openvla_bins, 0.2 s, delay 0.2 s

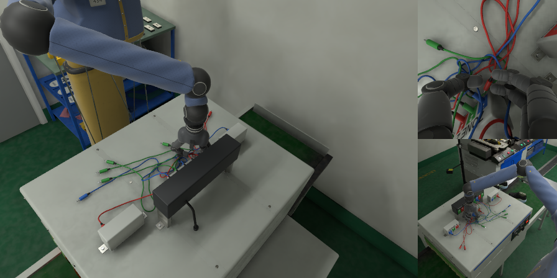R -68 70 1089, -10 61 79, 99 15 2, 14, tips 0 -19 158, 15 17 159, -15 17 158. Base. Camera 887, 9 -66 -74

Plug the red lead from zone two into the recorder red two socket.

128 132 130 129 132 130 28 128 128 128 128 128 128 128 128 129 128 128 128
